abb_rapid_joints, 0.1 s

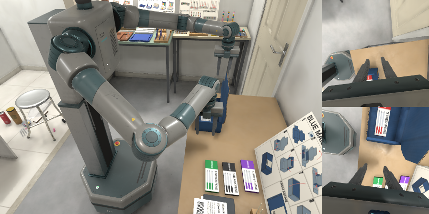R joints 60 32 -69 102 -117 97 -27, 598 -151 883, 5 0 -100, 100 0 5, 61. L joints 72 37 -70 84 -107 98 -47, 685 278 956, 0 4 -100, 100 0 0, 44. Torso joints 773. Base. Camera 540 -838 1590, -16 75 -64, 98 18 -4
T_ROB_R: MoveAbsJ [59.8,31.9,-69.0,102.2,-117.1,96.9,-26.9], vmax, fine, tool0;
T_ROB_R: g_MoveTo 61.3;
T_ROB_L: MoveAbsJ [71.6,37.4,-69.9,84.4,-107.2,98.3,-46.8], vmax, fine, tool0;
T_ROB_L: g_MoveTo 43.6;
Set_torso [772.6];
Set_base [0.0,0.0,0.0];

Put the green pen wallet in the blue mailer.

T_ROB_R: MoveAbsJ [58.7,38.2,-68.3,101.4,-116.1,93.8,-33.2], vmax, fine, tool0;
